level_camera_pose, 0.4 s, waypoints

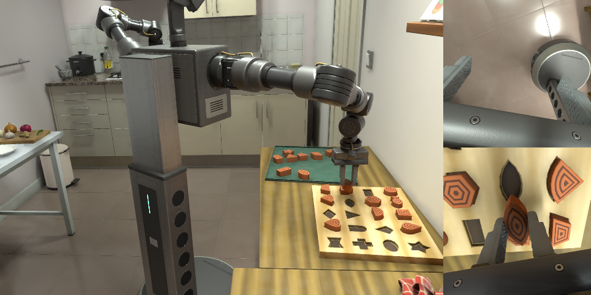R 411 568 1177, 0 100 0, -100 0 3, 27. L -352 336 2018, 0 100 0, 76 0 -65, 110. Base. Camera 1433, -2 34 94, 100 5 0
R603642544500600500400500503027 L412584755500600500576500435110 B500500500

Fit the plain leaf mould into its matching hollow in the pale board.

R603645536500600500401500517017
